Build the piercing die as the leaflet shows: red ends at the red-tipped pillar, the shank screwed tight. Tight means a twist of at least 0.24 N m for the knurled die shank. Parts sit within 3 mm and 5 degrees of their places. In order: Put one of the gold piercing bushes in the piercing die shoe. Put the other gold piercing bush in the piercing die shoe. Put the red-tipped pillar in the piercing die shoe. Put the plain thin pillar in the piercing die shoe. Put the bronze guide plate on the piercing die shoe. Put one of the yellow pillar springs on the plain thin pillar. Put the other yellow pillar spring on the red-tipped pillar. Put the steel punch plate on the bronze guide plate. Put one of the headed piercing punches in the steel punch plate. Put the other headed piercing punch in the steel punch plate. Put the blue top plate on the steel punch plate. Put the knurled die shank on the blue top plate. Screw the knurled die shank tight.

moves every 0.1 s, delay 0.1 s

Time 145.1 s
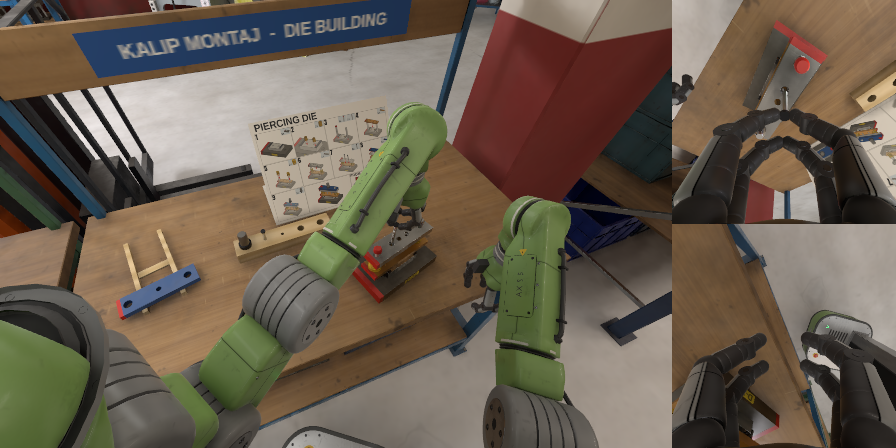C549 R584658330500600500502500400037t518474646i518527646m482527647r482473647e561611258 L537626361508598518410500543008t518512647i518488647m482493646r482505646e486591293

L499506500
L499504499
L498503499
L499503499
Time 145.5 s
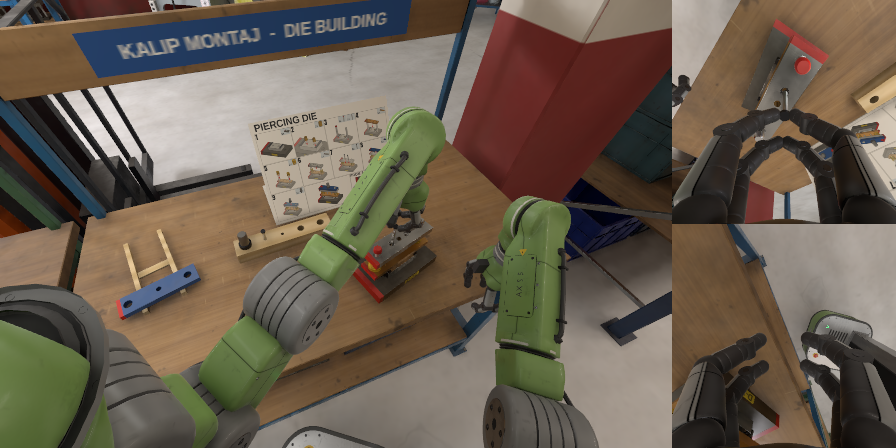C549 R584658330500600500502500400037t518474646i518527647m482527647r482473647e561611258 L537629361508598518410500543008t518512647i518488647m482493646r482505646e486592292

L499502499
hold
hold
L499507499
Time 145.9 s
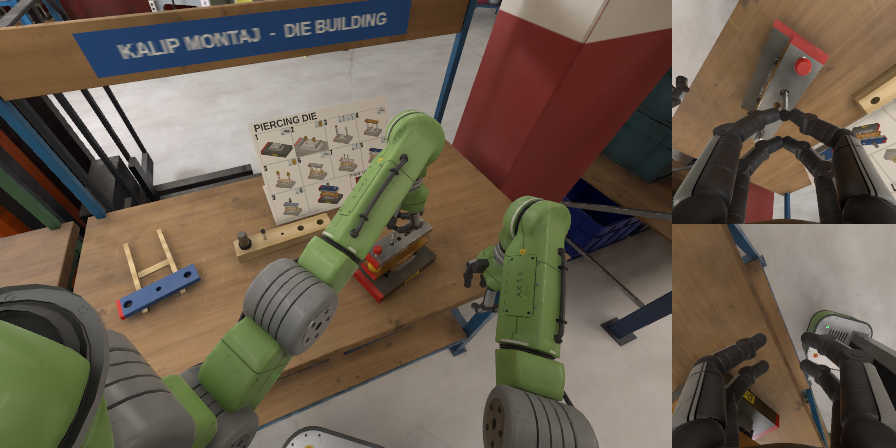C549 R584658330500600500502500400037t518474646i518527647m482527647r482473647e561611258 L537630361508598518410500543008t518512647i518488647m482493646r482505646e486593292

L499515498
L499521498
L499521499t500493497i500512495m500509496r500491495
L499520499t500498499i500504499m500503499r500497499
